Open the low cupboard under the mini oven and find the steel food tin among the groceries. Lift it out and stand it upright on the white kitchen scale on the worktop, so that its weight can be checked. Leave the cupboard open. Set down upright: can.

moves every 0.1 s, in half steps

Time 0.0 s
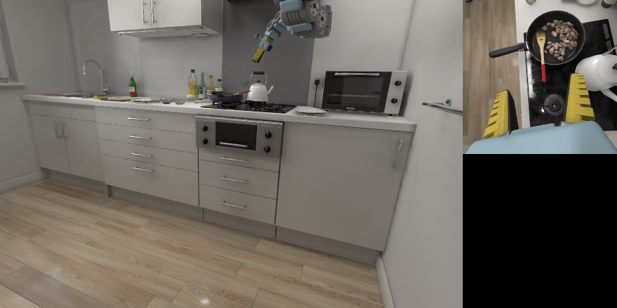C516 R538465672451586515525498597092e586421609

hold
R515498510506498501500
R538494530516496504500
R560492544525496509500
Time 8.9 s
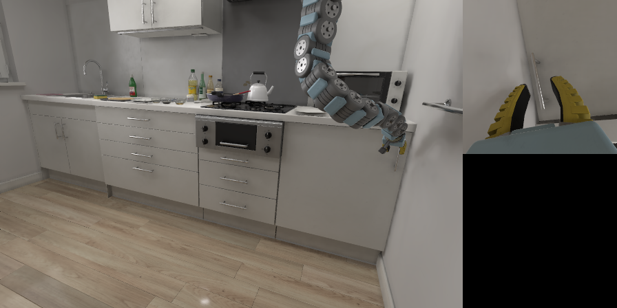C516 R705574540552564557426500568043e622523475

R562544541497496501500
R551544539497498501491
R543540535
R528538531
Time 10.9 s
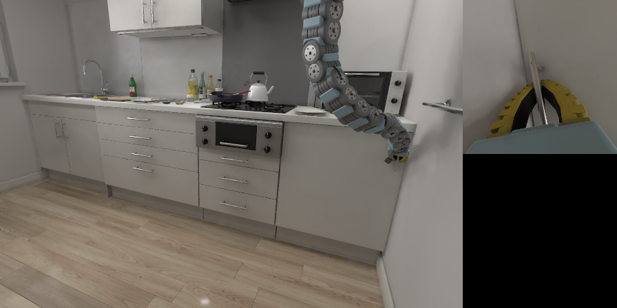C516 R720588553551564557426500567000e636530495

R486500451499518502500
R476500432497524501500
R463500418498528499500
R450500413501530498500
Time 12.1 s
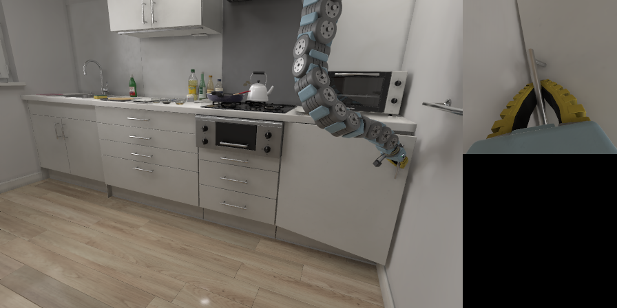C516 R705587526569563535455500589000e609533481

hold
hold
R491504500501502503500
R477506483501508503500
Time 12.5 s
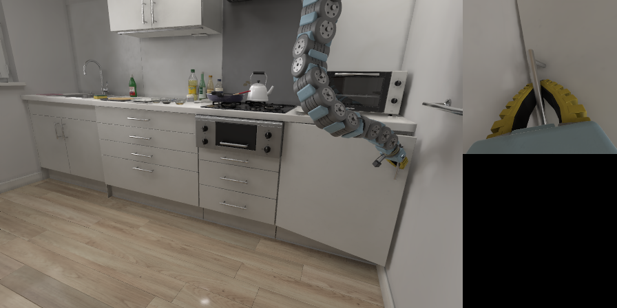C516 R704588524569564534455500590000e608533481

R463508468499512502500
R449508452499518502500
R440506442502524501500
R429506434503530499500
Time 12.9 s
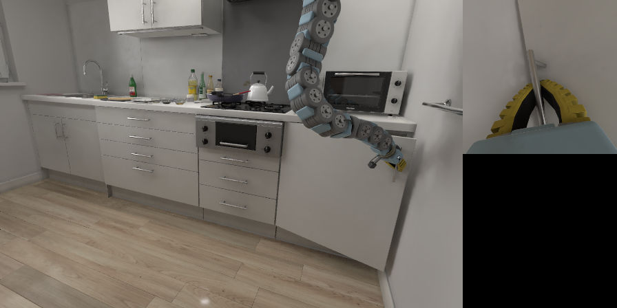C516 R696588514573564525467500594000e595534481

R424506431501532498500
R418504433500532500500
R416504436500532500500
R415504440501530498500
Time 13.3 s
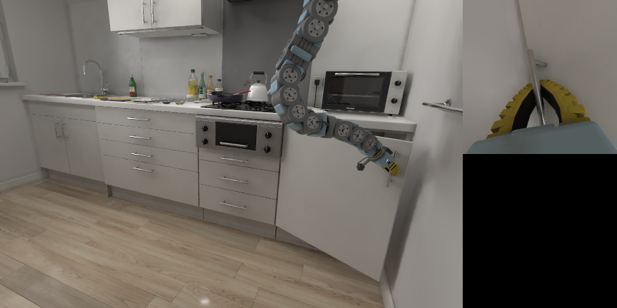C516 R680588498577563508490500599000e574535488

R414504441501528498500
R410504444500528500500
R408504447500526500500
R406502451501524498500
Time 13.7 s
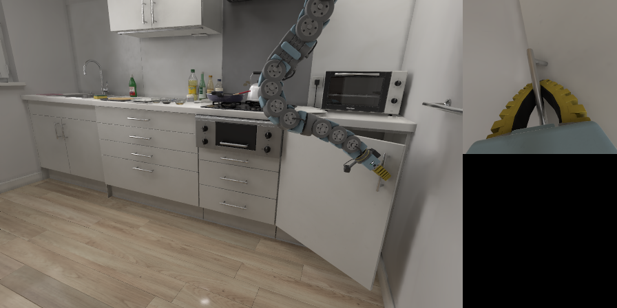C516 R662587485578562493509500600000e556531493

R404502454499522497500
R403502456498522499500
R404502459498522499500
R402502462501522498500
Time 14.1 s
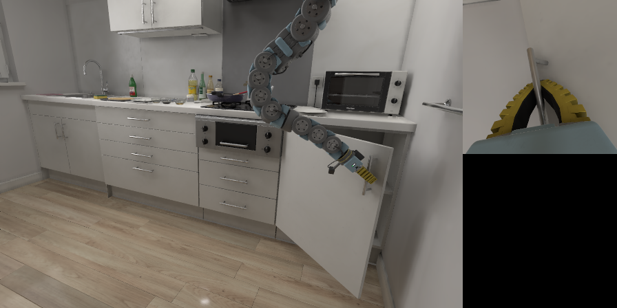C516 R642587475577561481524501597000e540525498

R401500464499520497500
R401500469499520497500
R399500472499522497500
R400500475497522496500
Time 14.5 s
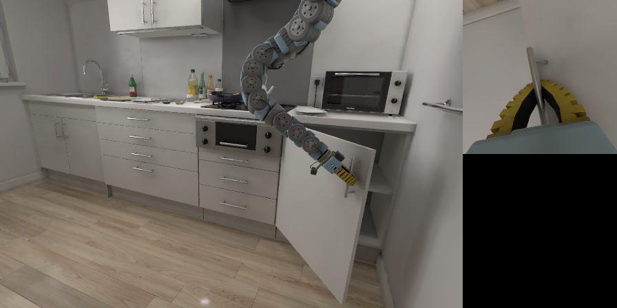C516 R620587467575559470538500593000e528516504

R398502478496520498500
R394500481496520498500
R395498484497522496500
R398500487497522496500
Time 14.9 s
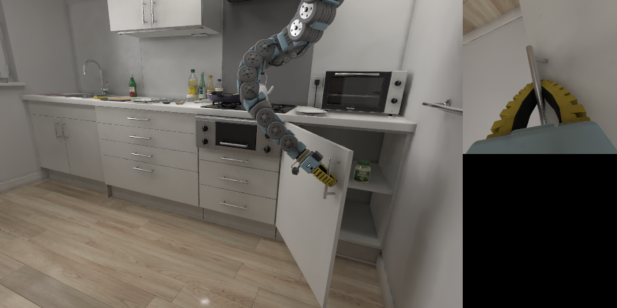C516 R598586463571557458551500586000e520508513

R397502492497522496500
R396500498497518496500
R395498504497514496500
R392500505496510498500
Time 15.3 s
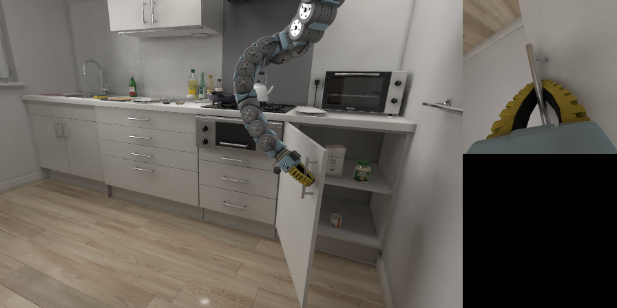C516 R576586462566555449561500579000e514503520

R395500509
R397498510498504499500
R398498515498502499500
R398500519498500499500
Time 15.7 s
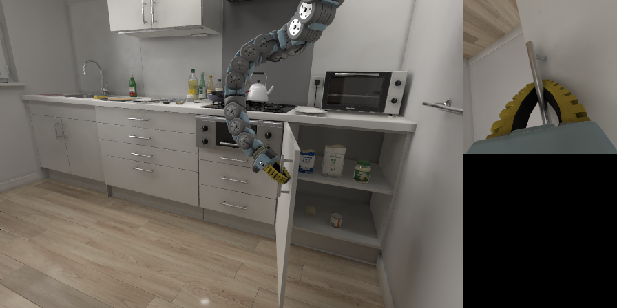C516 R554585465565553447563500577000e504499523

R402500521500498500500
R408502523501498498500
R417500523
R427500521500498500500
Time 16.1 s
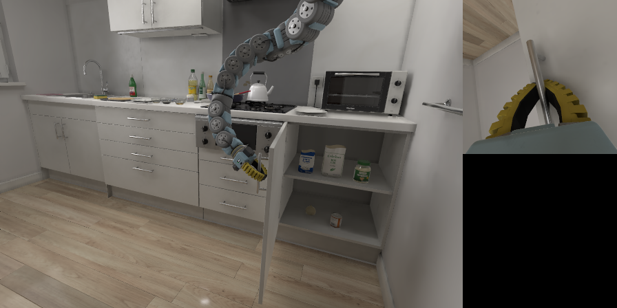C516 R534585470567552447563499578000e496498525

R437500520
R448500515498498499500
R459500512
R477500504500498500500
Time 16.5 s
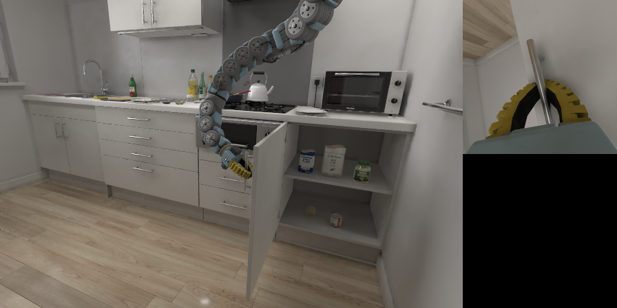C516 R523585474568550446563498578000e493500527

hold
hold
hold
R499500497500500500500
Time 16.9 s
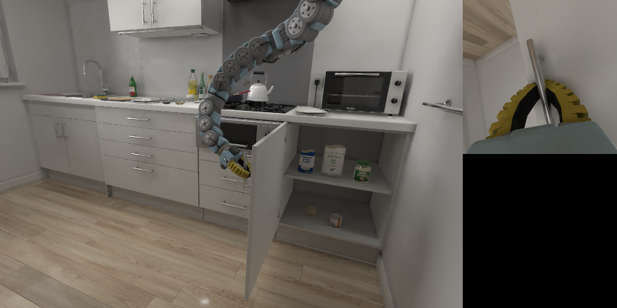C516 R523585475568550446563498578000e492500527

hold
R496500498
hold
hold
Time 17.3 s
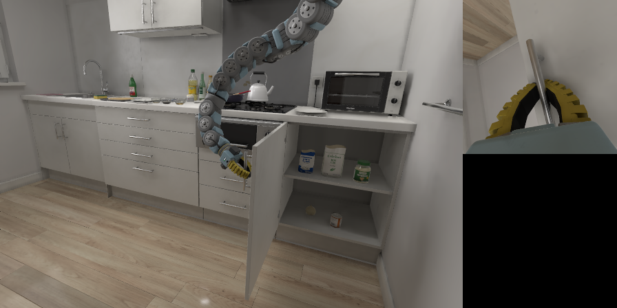C516 R523585475567550446564498577000e493500527

hold
hold
R498500499500500500500
hold
hold
